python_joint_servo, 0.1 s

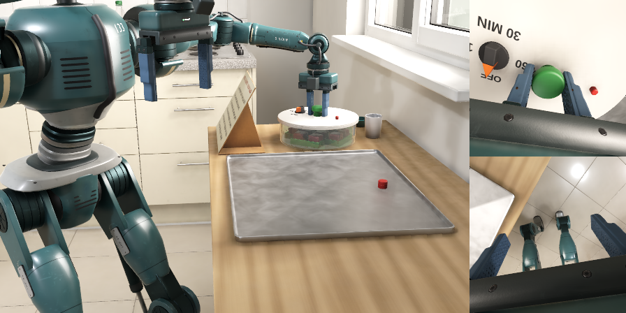R joints 119 25 -98 84 -64 98 -121, 470 -96 327, 0 0 -100, 0 -100 0, 110. L joints 89 107 -98 73 -87 80 -117, 218 713 92, 2 1 -100, 99 12 2, 37. Torso joints 371. Base. Camera 1109 -687 492, -63 71 -31, 75 66 -2
right.servo_j([2.082, 0.430, -1.702, 1.464, -1.118, 1.706, -2.107])
right.gripper.move(0.110)
left.servo_j([1.550, 1.862, -1.718, 1.278, -1.513, 1.398, -2.044])
left.gripper.move(0.037)
torso.move(0.371)
base.move(0.000, 0.000, 0.000)

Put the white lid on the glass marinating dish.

right.servo_j([2.082, 0.432, -1.702, 1.465, -1.118, 1.706, -2.108])
left.servo_j([1.609, 1.864, -1.742, 1.284, -1.536, 1.434, -2.040])
left.gripper.move(0.027)
